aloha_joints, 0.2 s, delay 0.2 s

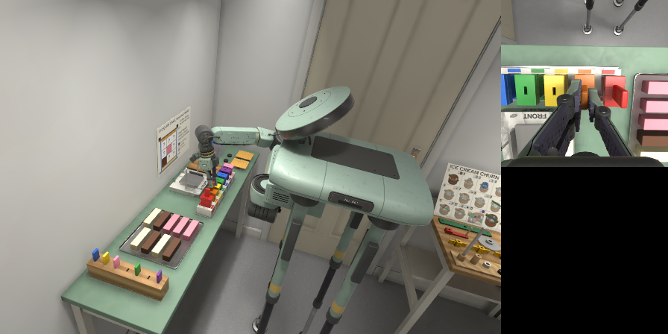R joints 92 107 -74 124 -61 104 35, 508 -166 142, -22 0 -98, -2 100 0, 8. Torso joints 619. Base. Camera 139 878 947, 16 -83 -53, -95 -27 14
[1.605, 1.860, -1.298, 2.163, -1.057, 1.807, 0.610, 0.07, 0.619, 0.000, 0.000, 0.000]

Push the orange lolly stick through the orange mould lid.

[1.606, 1.847, -1.321, 2.177, -1.082, 1.789, 0.613, 0.00, 0.619, 0.000, 0.000, 0.000]
